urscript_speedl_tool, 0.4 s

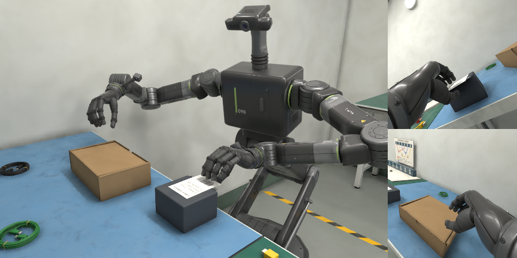R -292 307 1001, 17 80 -58, -52 -43 -74, 31, tips 15 24 125, 21 69 126, 4 71 125, -12 69 122, -28 74 109. L 45 379 741, -65 53 -54, 41 85 34, 26, tips 15 -25 124, 21 -68 125, 4 -66 125, -13 -65 122, -27 -68 109. Base. Camera 459, 0 31 95, 100 0 0

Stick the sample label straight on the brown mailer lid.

speedl(in_tool([0.000, 0.000, 0.000, 0.00, 0.00, 0.00]), a=5) # right
rq_move(217) # right
set_thumb([0.000, 0.018, 0.000]) # right
set_index([0.000, -0.019, 0.000]) # right
set_middle([0.000, -0.016, 0.000]) # right
set_ring([0.000, -0.019, 0.000]) # right
set_little([0.000, -0.017, 0.000]) # right
speedl(in_tool([0.000, -0.004, 0.003, 0.00, 0.00, 0.00]), a=5) # left
rq_move(212) # left
set_thumb([0.000, -0.010, 0.000]) # left
set_index([0.000, 0.011, 0.000]) # left
set_middle([0.000, 0.016, 0.000]) # left
set_ring([0.000, 0.019, 0.000]) # left
set_little([0.000, 0.016, 0.000]) # left
set_base([0.000, 0.000, 0.000])
